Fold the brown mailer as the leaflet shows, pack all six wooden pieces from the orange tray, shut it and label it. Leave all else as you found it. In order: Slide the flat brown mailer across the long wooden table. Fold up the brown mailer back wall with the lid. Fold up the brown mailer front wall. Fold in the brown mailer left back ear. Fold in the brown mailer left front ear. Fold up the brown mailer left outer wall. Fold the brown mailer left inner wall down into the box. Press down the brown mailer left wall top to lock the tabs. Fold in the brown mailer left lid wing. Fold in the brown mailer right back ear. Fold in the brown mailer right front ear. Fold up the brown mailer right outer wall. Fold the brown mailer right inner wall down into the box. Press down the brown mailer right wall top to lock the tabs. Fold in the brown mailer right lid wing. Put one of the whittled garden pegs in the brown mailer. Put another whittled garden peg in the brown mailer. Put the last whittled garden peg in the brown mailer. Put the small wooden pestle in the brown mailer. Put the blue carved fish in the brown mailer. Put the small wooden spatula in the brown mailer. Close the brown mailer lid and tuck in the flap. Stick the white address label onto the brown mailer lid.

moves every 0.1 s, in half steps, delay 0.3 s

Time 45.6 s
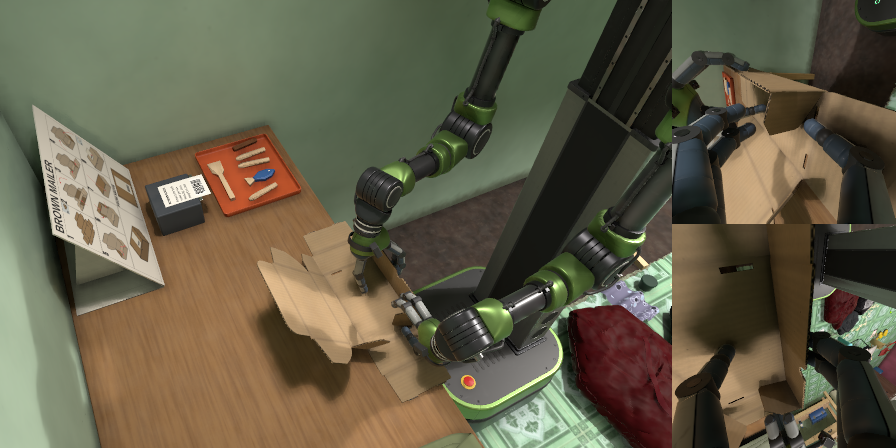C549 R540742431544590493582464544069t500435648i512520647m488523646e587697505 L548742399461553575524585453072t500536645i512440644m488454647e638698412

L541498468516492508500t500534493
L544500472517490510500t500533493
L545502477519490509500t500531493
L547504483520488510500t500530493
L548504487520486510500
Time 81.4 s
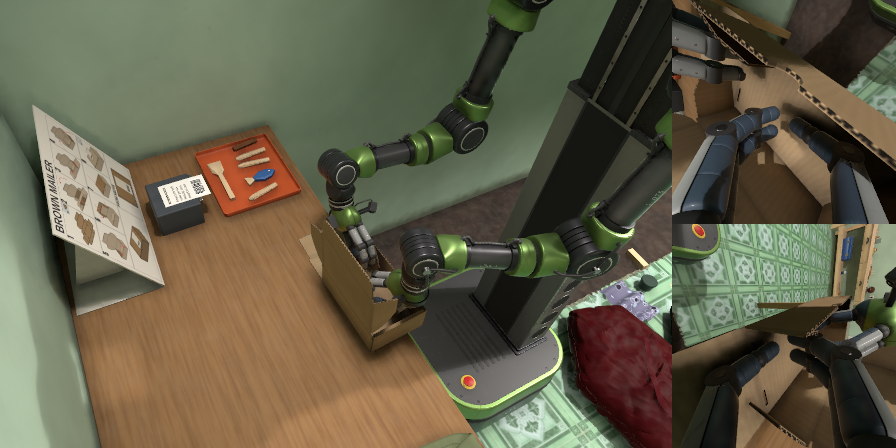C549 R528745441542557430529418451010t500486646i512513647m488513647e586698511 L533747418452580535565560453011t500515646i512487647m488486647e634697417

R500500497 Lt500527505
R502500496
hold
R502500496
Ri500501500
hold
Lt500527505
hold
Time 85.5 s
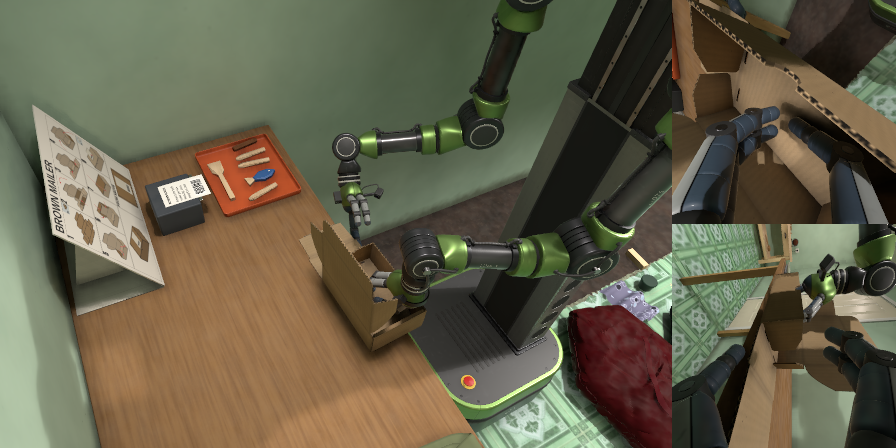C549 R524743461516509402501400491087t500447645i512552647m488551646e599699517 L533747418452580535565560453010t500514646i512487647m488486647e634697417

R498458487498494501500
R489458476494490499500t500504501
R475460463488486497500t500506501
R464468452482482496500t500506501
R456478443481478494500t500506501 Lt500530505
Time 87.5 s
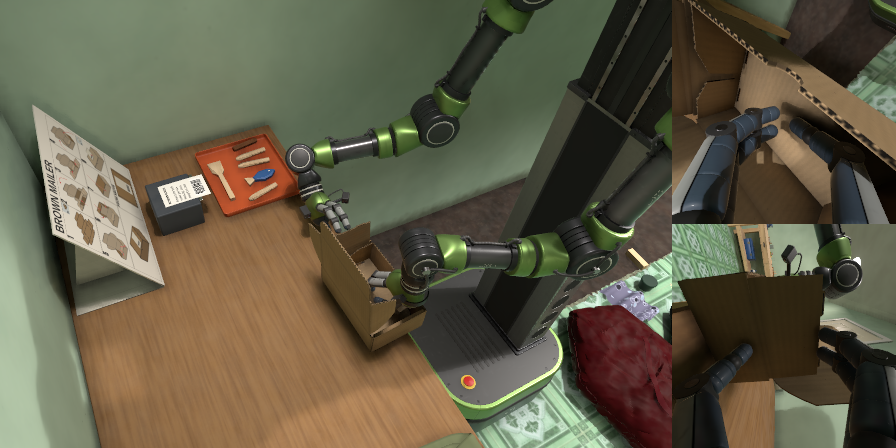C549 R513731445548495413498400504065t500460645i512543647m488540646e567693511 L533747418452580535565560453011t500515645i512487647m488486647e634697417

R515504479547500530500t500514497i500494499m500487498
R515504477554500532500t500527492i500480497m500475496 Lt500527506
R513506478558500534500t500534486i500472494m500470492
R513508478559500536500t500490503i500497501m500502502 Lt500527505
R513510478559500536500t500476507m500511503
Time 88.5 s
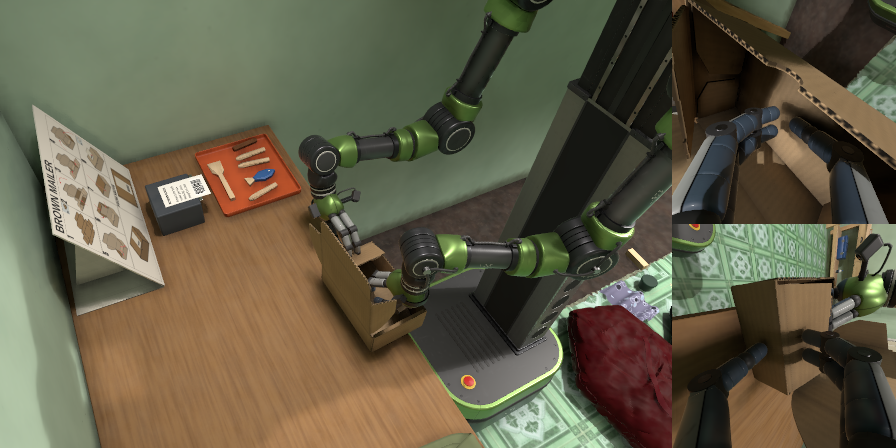C549 R517737440539563433532423446048t500466646i512530646m488531647e578696506 L533746418452580535565559453011t500514646i512487647m488486647e634697417

R508508484554500532500t500502500 Lt500526504
R509510486554500532500i500499501m500497499
R508512487552500534500
R508512487547500530500
R506510491535500521500
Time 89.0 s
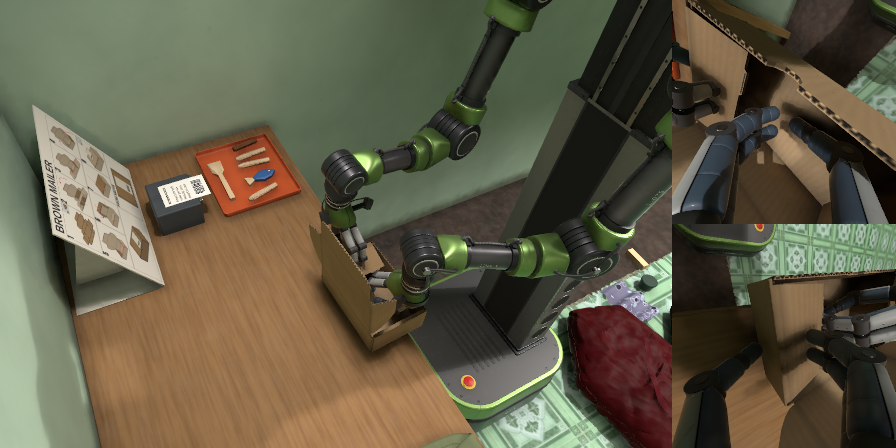C549 R518739438522590463546457422047t500468646i512532646m488532647e579695500 L533747417452580535565559453010t500514646i512487647m488486647e634697417

Ri500499500
Lt500527505
hold
Ri500499500m500499501
hold
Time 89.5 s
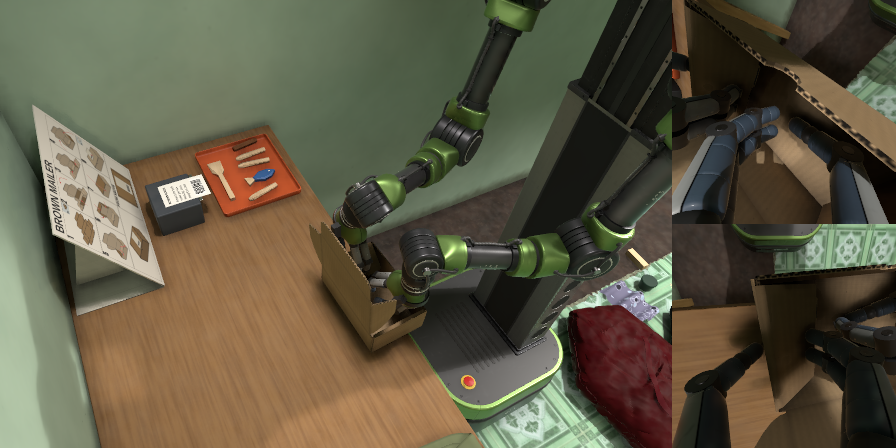C549 R519741437507599488551486415046t500468646i512531647m488531646e579694494 L533747417452580535565560453010t500514645i512487647m488486647e634697417

R500510503t500505500m500501501
R498524507503500500500m500501500
R496530508504500502500t500505500
R497530510505500504500t500505500
R498522507504500502500t500505500
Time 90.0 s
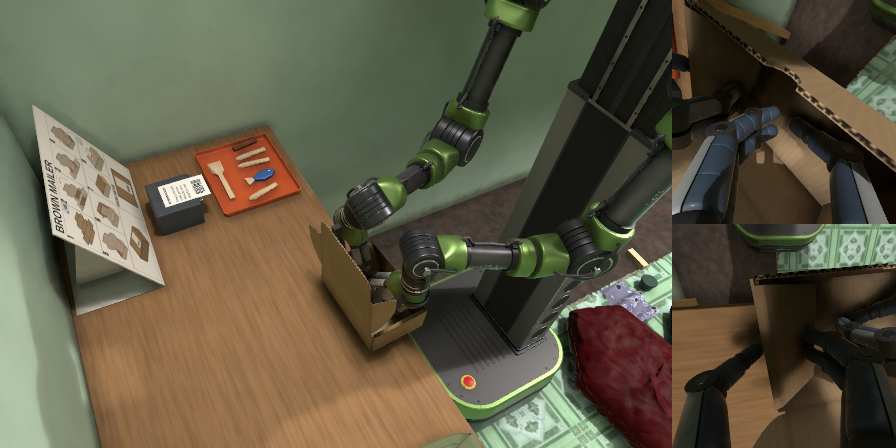C549 R519741437506599488551487415043t500470646i512531647m488531647e579694494 L533747417452580535565560453010t500514645i512487647m488486647e634697417

R498516507t500505500
R496512505t500505500
R496510505t500505500
R498508504t500505500
Rt500505500
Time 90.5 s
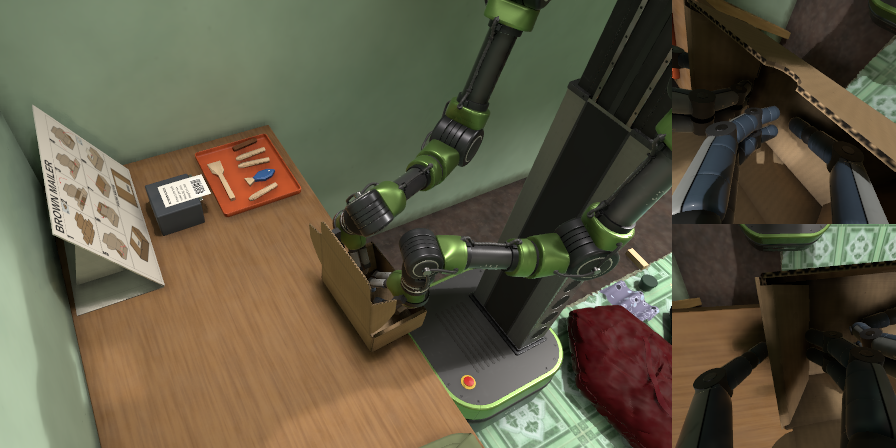C549 R518746438505599491551489414036t500478646i512531647m488532647e579694494 L533747417452580535565560453010t500514645i512487647m488486647e634697417

R500504503t500506498i500494499m500494499
R498504504t500517492i500483496m500484496
Rt500527485i500474492m500475493
R498500504t500528483i500475491m500476492
R498496501t500528484i500477492m500478493 Lt500528505
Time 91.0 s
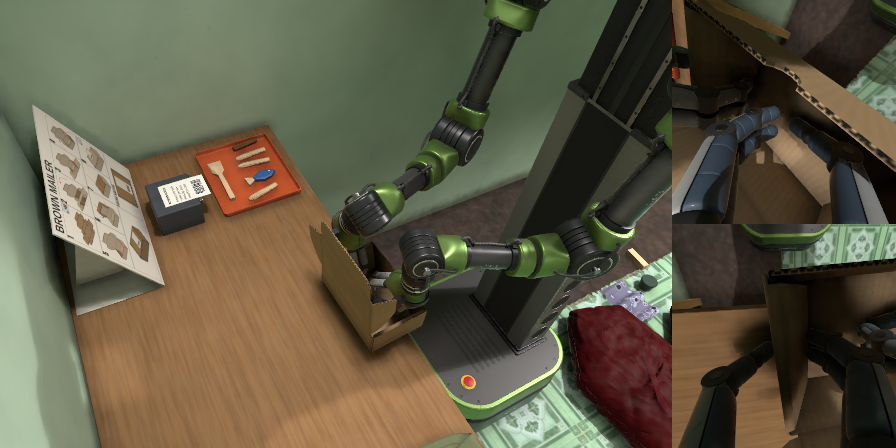C549 R518747439505599491551490414029t500484645i512530647m488530646e579694495 L533747417452580535565559453010t500514645i512487647m488486647e634697417

R498492501
R500488500t500526485i500483494m500484495
R502486499t500524486i500487496m500488496
R500484500t500524486
R499484498t500524486i500485495m500486495 Lt500527505
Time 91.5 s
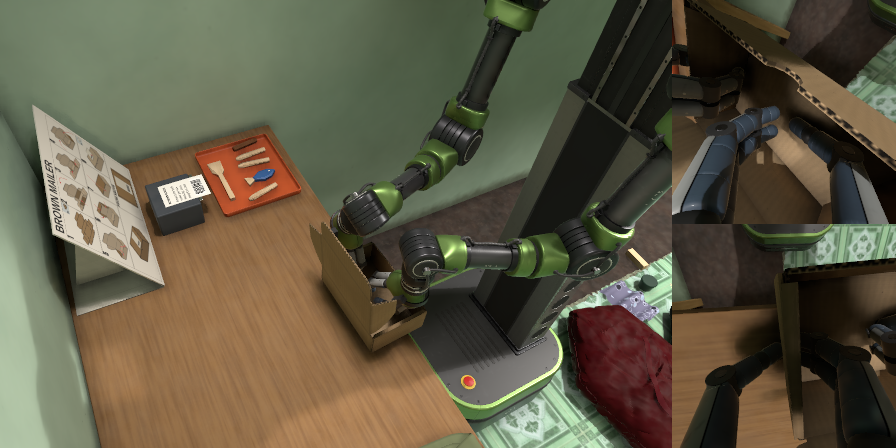C549 R517748441505599491551490414004t500493641i512514643m488514643e579694495 L533747417452581535566559453011t500515646i512487647m488486647e634697417

Rt500525485i500483493m500484494
Ri500482492m500483493
Ri500481492m500482493
L506518501t500526505
hold
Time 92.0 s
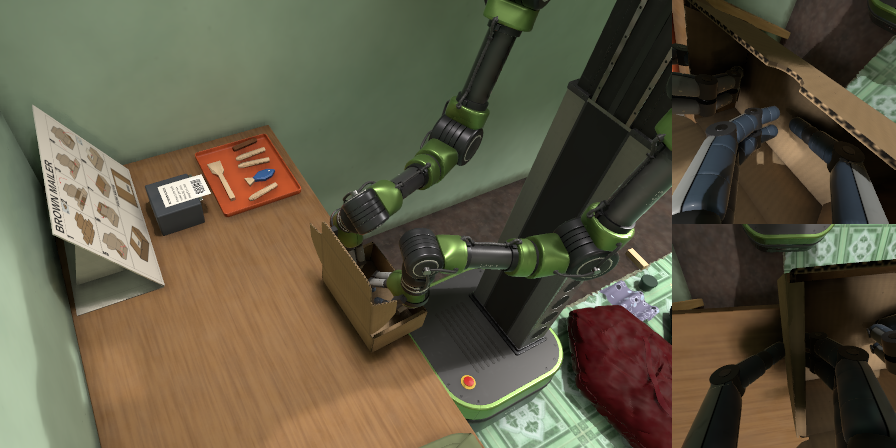C549 R517747441505599491551490414003t500495642i512515645m488515645e579694496 L533746417452581535566559453011t500514646i512487647m488486647e634697417

hold
R504494495
R504498492
R506500491
R504502492
R502504493
R504508495 Lt500524504
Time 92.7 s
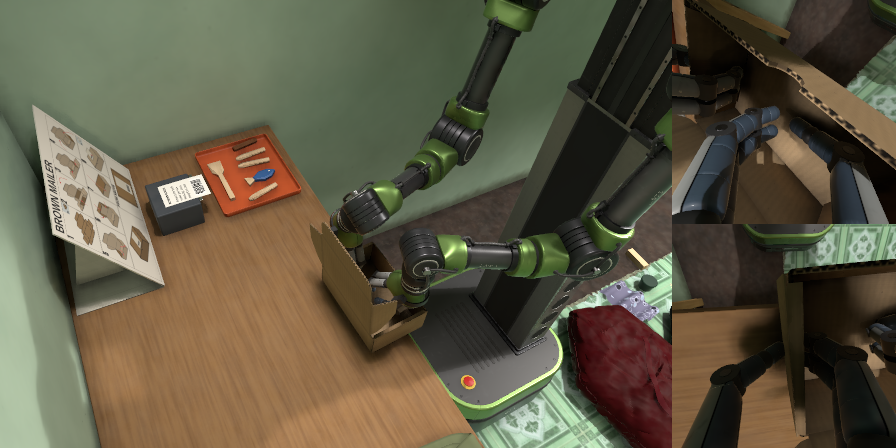C549 R517747441505599491551490414003t500495643i512515645m488515645e579694495 L533746417452581535566559453011t500515646i512487647m488486647e634697417

R504510495
R504514495
Lt500523504
hold
Lt500522505
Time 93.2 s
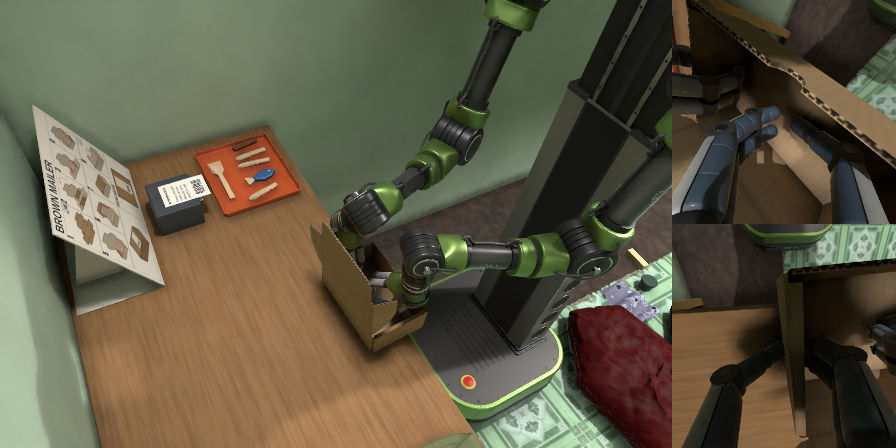C549 R517748440505599491551490414003t500495643i512515645m488515645e579694495 L533746417452581534565559453012t500516646i512487647m488486647e634697417

Rt500526484i500481492m500481492
hold
Lt500521504
R504510495t500514493i500490496m500490496
R504502495t500499500i500499500m500499500
R504496492t500499500i500501500m500501500
R504492492t500498500i500503500m500503500
R504484492t500498499i500504500m500504500 L504518502t500521505
R505474494
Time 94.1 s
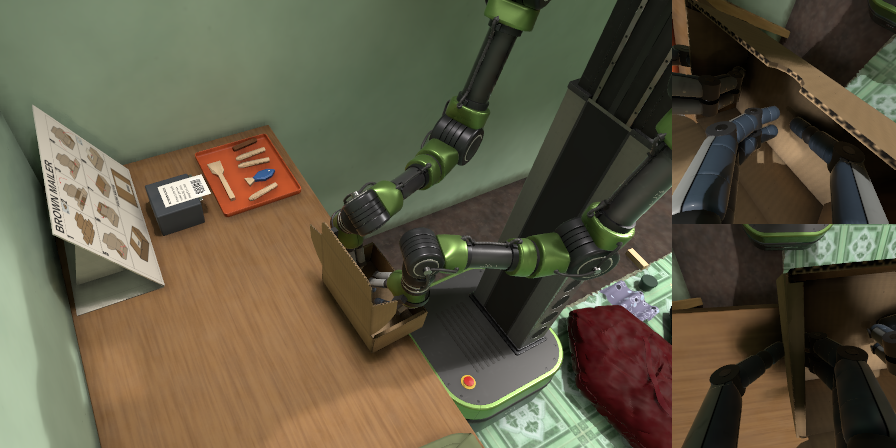C549 R517748440505599491551490414005t500492643i512515645m488515645e579694495 L533746417452581534565559453011t500515646i512487647m488486647e634697417

R504472495i500499500m500499500
R503480498t500503499i500497500
Rt500505498
Lt500521505
Rt500506498m500499500
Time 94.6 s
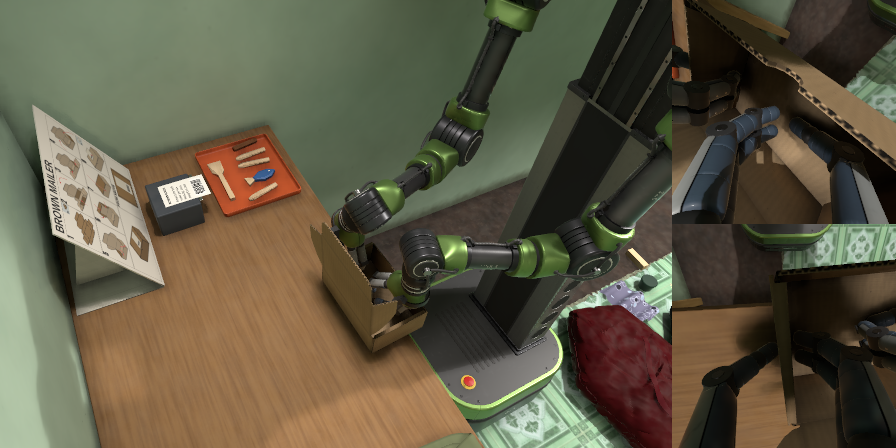C549 R518744439505599491551490414014t500486644i512518645m488518645e579694495 L533747417452581534566559453010t500514646i512487647m488486647e634697417

Rt500506497
R500496500499500498500t500501498i500503500m500503500
R496484501487500492500t500494500i500506501m500506501
R491468502474500485500t500490501i500507502m500506502
R491450504463500477500t500489502m500505502
R492440506459500475500t500493502i500503501m500503501 Lt500521505
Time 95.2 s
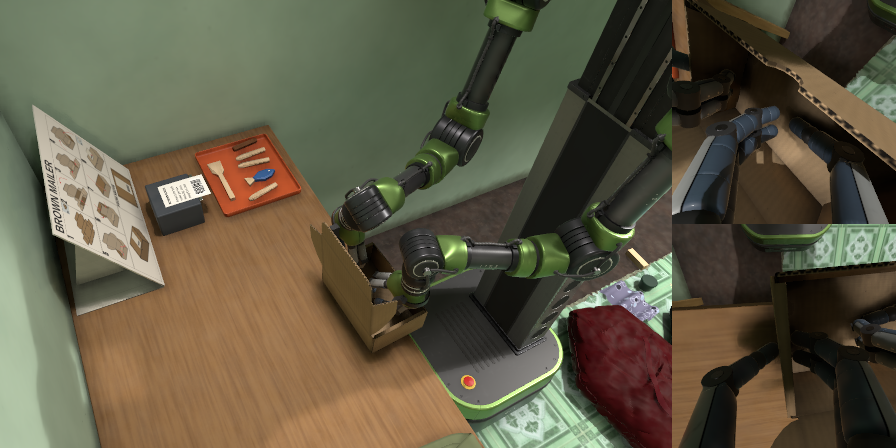C549 R517743439506599490551488415016t500485643i512518645m488518645e579694495 L533747417452581534566559453010t500514646i512487647m488486647e634697417

R495442504458500474500i500502500
R500450500458500474500
R504462495458500474500
R506470491458500474500
R506476491458500474500
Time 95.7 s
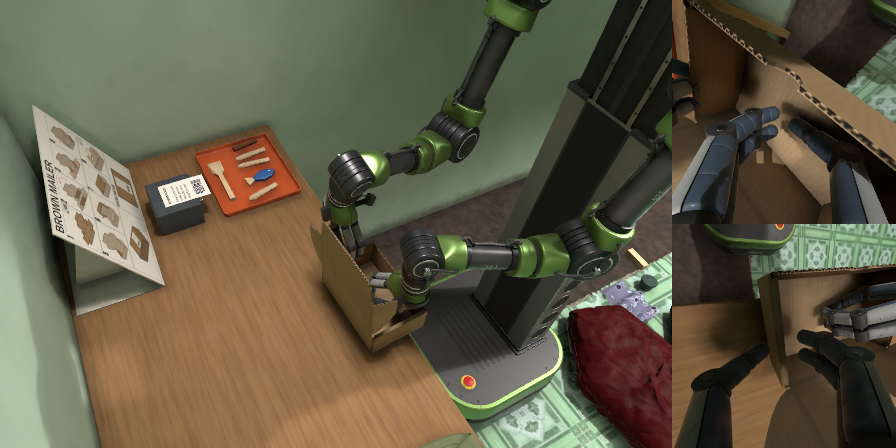C549 R516732439521591463546458422031t500475645i512523646m488523647e577695499 L533747417452581534566559453010t500514646i512487647m488486647e634697417

R506480491458500474500
R506488491461500477500
R507498492465500479500
R504510495475500486500
R503520498
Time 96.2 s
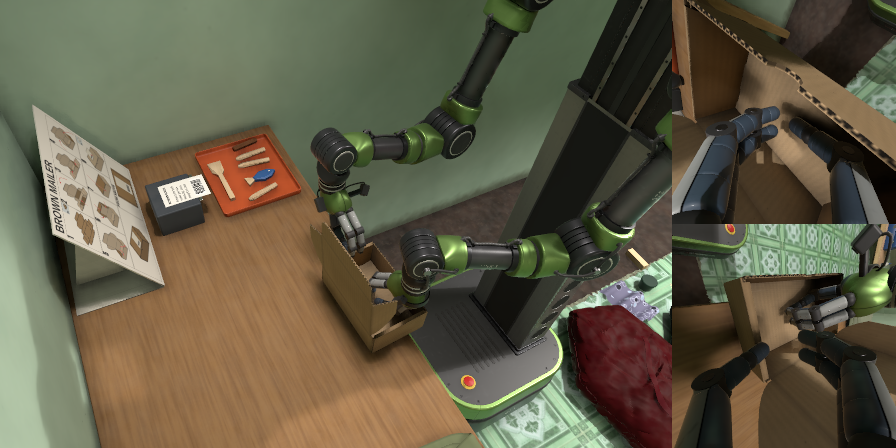C549 R518727436536571440536430439031t500475645i512524646m488523647e575695503 L533747417452581534566559453010t500514646i512487647m488486647e634697417

R502524499
R500524500
R500522500
R500524500t500496501 L502518503
R502520499t500493502
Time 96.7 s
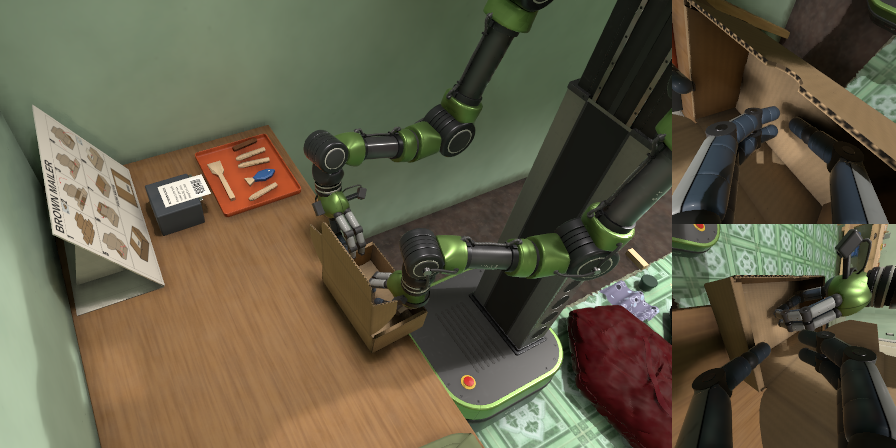C549 R518729435540562432532421447028t500479644i512524646m488523647e576695505 L533747417452581534566559453010t500514646i512487647m488486647e634697417

Rt500490503
Rt500486504 Lt500520505
Rt500484505
Rt500482505
Rt500480505
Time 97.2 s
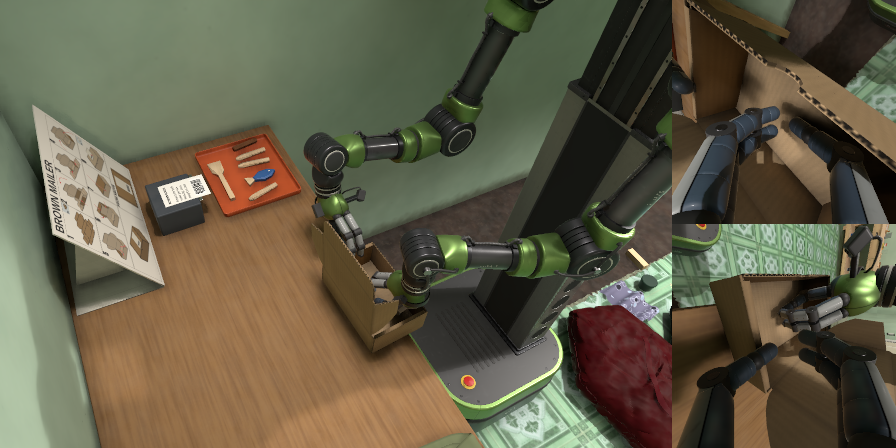C549 R518731436540562432532422447022t500484642i512524646m488523647e576695505 L533747417452581534566559453010t500514646i512487647m488486647e634697417

Rt500479505
Rt500478505
Rt500476505 L502520503
Rt500475504
Rt500474504
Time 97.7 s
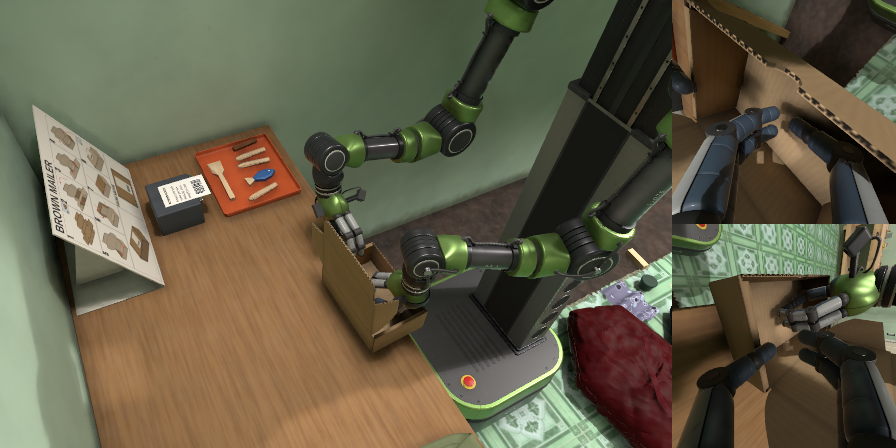C549 R518730436539562432532422447024t500483644i512524646m488523647e576695505 L533747417452581534566559453010t500514646i512487647m488486647e634697417

Rt500473504
Rt500472504 L502520503
Rt500471504 L502522503
Rt500470503 L502524503
Rt500469503 Lt500522505
Rt500468503 L501524504
Rt500468503 L501524504t500523505
Rt500468502
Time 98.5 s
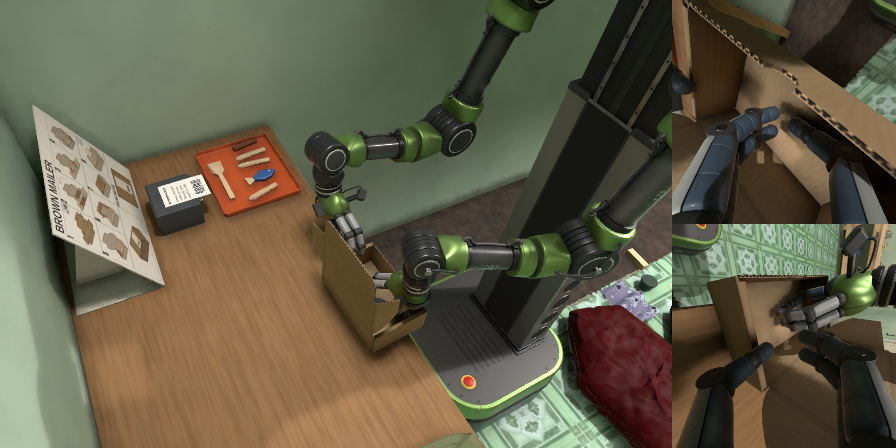C549 R518730435539562432533422447027t500479645i512524646m488523647e576695505 L534747417451580534565559453009t500513645i512487647m488486647e634697417

Rt500467502
Rt500466502 Lt500524505
Rt500466502 Lt500525505
R498514504t500495503i500492500m500492500 L501524504
R494498509t500501501i500489500m500490500
R482484526t500503501i500494500m500495500 L501526504t500526505
R466474548498502497500t500504501i500495500m500495500 Lt500527506
R446478575495502496500t500505500 Lt500528506
R430492594494500495500t500503499m500498499
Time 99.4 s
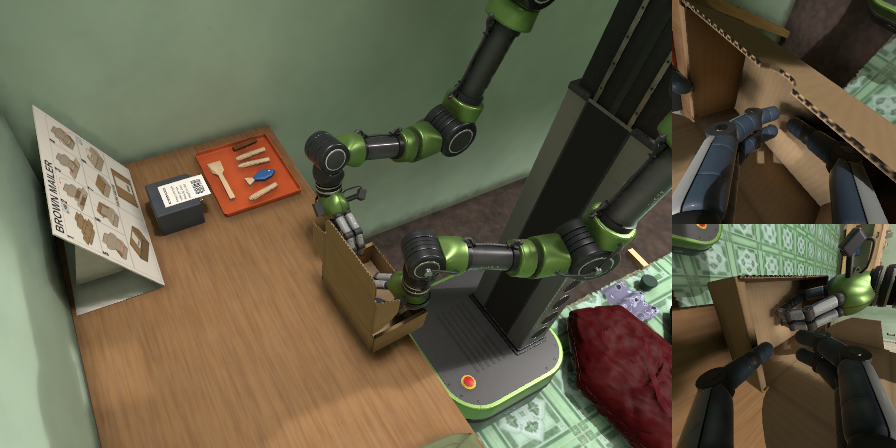C549 R518730436540562432532422447019t500480645i512516647m488517647e576695505 L534747417452581534566559453008t500511644i512487647m488486647e634697417

R414502596494500495500t500509496i500492497m500492497 Lt500529506
R401508581495500496500t500504499i500498499m500497499
R390506539t500507498i500495499m500495499 Lt500530507
R384504491t500508497i500495498m500494498
R392502445t500496502i500503502m500503502
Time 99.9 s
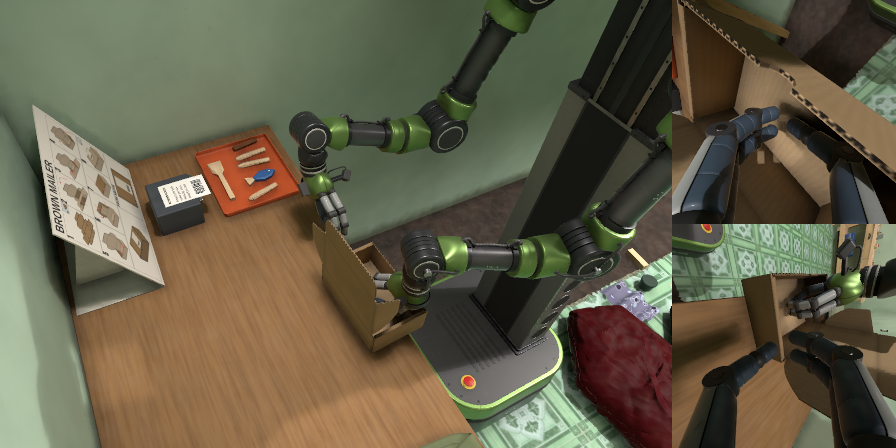C549 R506727452541559430530419449006t500488644i512510645m488511645e568693508 L534747417452581534566559453008t500512644i512487647m488486647e634697417

R413500415t500494503i500505502m500505502
R458498406
R513496413 L501524504
R558494444 Lt500530506
R584494485
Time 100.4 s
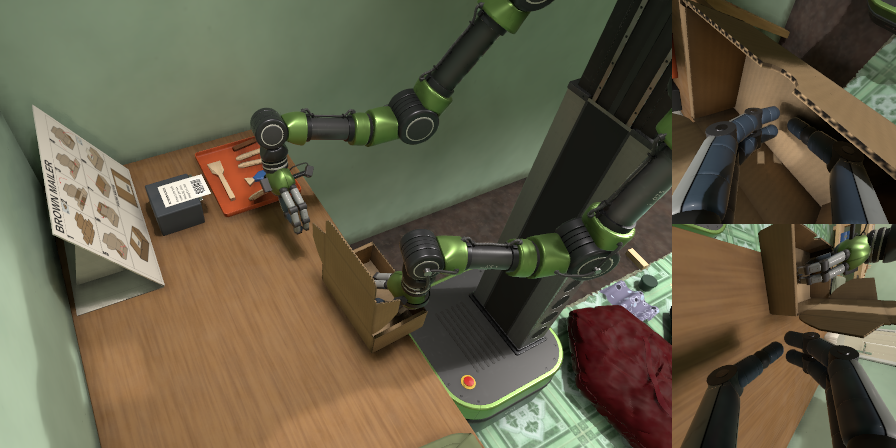C549 R485727447542557429529418451007t500488645i512511646m488511646e548683501 L533747417452581534566559453009t500512644i512487647m488486647e634697417

R592492517
R595492527
R595492514
R593494491
R581498468i500503501 L502524503
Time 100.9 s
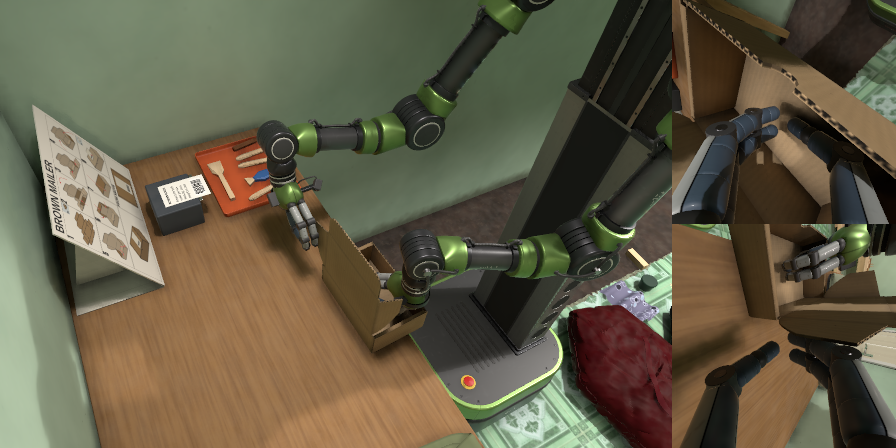C549 R497726440540558429529419450009t500486646i512512646m488513647e561690502 L533747417452581534566559453009t500513645i512487647m488486647e634697417

R560500450i500504501
R537502445
R521504447i500501500m500505502
R507504455m500506502
R498504460m500507503
